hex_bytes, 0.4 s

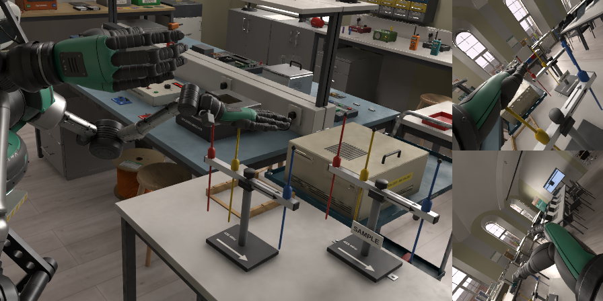R -92 141 673, 78 -15 60, 60 -10 -80, 96, tips 15 -12 123, 21 106 124, 4 106 125, -13 107 122, -28 104 102. L 116 507 1139, 45 89 11, -86 46 -20, 29, tips 56 -104 74, 27 -141 100, 5 -153 102, -17 -144 98, -40 -122 85. Base. Camera 822, 3 42 91, 100 -7 0

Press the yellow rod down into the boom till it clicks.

800800800800800800000800800800800800800800800800800800800800800800800800800800800800B27800800800800800800800800800800800800800800800800800800
